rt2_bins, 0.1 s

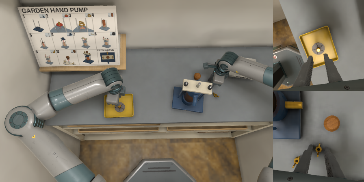R 655 -265 819, 0 0 -100, 95 -30 0, 34. L 530 253 936, 0 0 -100, 98 -18 0, 32. Base. Camera 208 165 1916, 35 -1 -94, -2 -100 0

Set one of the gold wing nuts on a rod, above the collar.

0 128 128 128 128 128 128 188 128 128 128 128 128 128 192 128 128 128
